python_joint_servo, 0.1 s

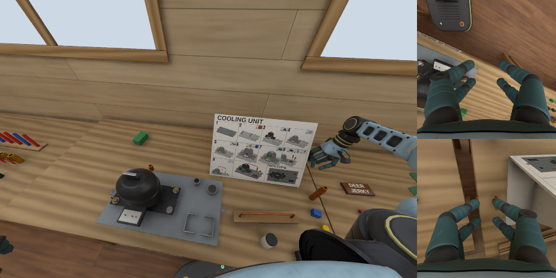R joints 71 88 -95 62 114 -75 -93, 346 -616 73, 0 23 -97, 48 85 21, 22, tips 18 -19 131, 19 19 131, -19 19 131, -19 -18 131. L joints 72 118 -63 136 104 -92 -69, 268 407 251, 0 0 -100, 0 100 0, 40, tips 18 28 131, 19 -28 131, -19 -28 131, -19 28 131. Torso joints 772. Base. Camera 129 -24 623, 67 -20 -72, -28 -96 0
right.servo_j([1.235, 1.531, -1.659, 1.080, 1.984, -1.307, -1.630])
right.gripper.move(0.022)
right.move_thumb(0.018, -0.019, 0.131)
right.move_index(0.019, 0.019, 0.131)
right.move_middle(-0.019, 0.019, 0.131)
right.move_ring(-0.019, -0.018, 0.131)
left.servo_j([1.264, 2.054, -1.095, 2.381, 1.818, -1.608, -1.202])
left.gripper.move(0.040)
left.move_thumb(0.018, 0.028, 0.131)
left.move_index(0.019, -0.028, 0.131)
left.move_middle(-0.019, -0.028, 0.131)
left.move_ring(-0.019, 0.028, 0.131)
torso.move(0.772)
base.move(0.000, 0.000, 0.000)

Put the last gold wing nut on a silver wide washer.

right.servo_j([1.225, 1.523, -1.665, 1.098, 1.986, -1.285, -1.612])
right.move_middle(-0.019, 0.019, 0.132)
right.move_ring(-0.019, -0.018, 0.130)
